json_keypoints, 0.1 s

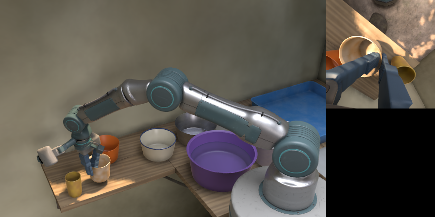R 189 696 882, 9 -7 -99, -84 54 -11, 4. Base. Camera -962 225 1906, 84 14 -52, 16 -99 0
{"arm": {"points": [178.6, 704.3, 1001.2, 199.0, 689.5, 883.2, 179.0, 702.4, 880.6]}, "base": [0.0, 0.0, 0.000]}

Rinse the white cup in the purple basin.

{"arm": {"points": [187.8, 677.5, 1043.8, 205.7, 662.7, 925.7, 189.5, 674.3, 923.5]}, "base": [0.0, 0.1, 0.000]}
